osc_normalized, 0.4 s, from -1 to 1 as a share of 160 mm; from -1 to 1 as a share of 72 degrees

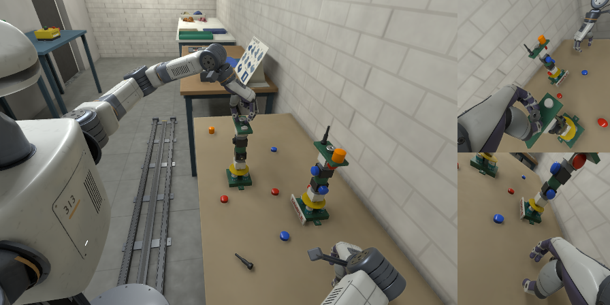R 704 -99 47, 0 0 -100, 50 86 0, 44, tips 15 17 124, 24 76 125, 6 76 126, -10 40 66, -22 39 60. L 531 349 283, 0 0 -100, -95 32 0, 19, tips 15 -30 124, 24 -62 125, 6 -64 124, -10 -43 55, -22 -41 51. Base. Camera 354 -366 669, 15 80 -59, 99 -16 3

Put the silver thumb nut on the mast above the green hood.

[0.000, 0.000, 0.000, 0.000, 0.000, 0.000, 0.09, 0.000, 0.000, 0.000, 0.000, 0.000, 0.000, 0.000, 0.000, 0.000, 0.000, 0.000, 0.000, 0.000, 0.000, 0.000, 0.002, -0.002, 0.003, -0.003, 0.000, -0.108, 0.92, 0.000, 0.000, 0.000, 0.000, 0.000, 0.000, 0.000, 0.000, 0.000, 0.000, 0.000, 0.000, 0.000, 0.000, 0.000, 0.000, 0.000, 0.000]
